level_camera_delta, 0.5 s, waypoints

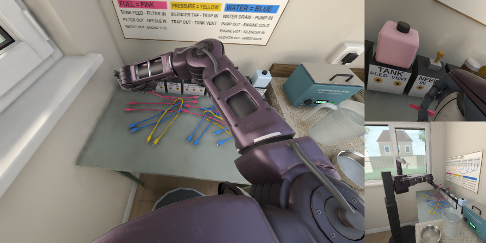R -173 450 480, -23 96 15, 53 -1 85, 0, tips 15 33 91, 17 45 92, 5 38 53, -8 36 47, -18 35 43. Base. Head -18 56. Camera 528, 0 83 55, 100 0 0

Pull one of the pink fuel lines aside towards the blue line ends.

R509385462503469508500t503520485i504480484m500500500r499500499l500499500 B500500500
